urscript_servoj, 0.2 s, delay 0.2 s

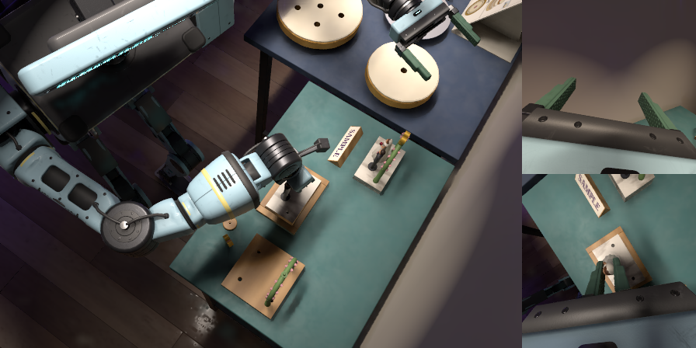R joints 120 -5 -83 73 -92 75 -3, 505 178 119, 5 36 -93, 99 -14 -1, 15. L joints 33 86 19 109 -109 24 6, 593 488 370, 98 -17 -4, -17 -95 -25, 110. Torso joints 334. Base. Camera 726 -214 1181, -24 28 -93, 70 71 4
servoj([2.0990, -0.0954, -1.4462, 1.2790, -1.6078, 1.3085, -0.0602]) # right
rq_move(220) # right
servoj([0.5735, 1.4969, 0.3334, 1.8942, -1.9028, 0.4235, 0.1010]) # left
rq_move(0) # left
set_torso([0.334])
set_base([0.000, 0.000, 0.0000])

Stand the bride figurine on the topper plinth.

servoj([2.0843, -0.0860, -1.4633, 1.3096, -1.6348, 1.2848, -0.0407]) # right
rq_move(255) # right
set_base([0.000, 0.000, 0.0005])
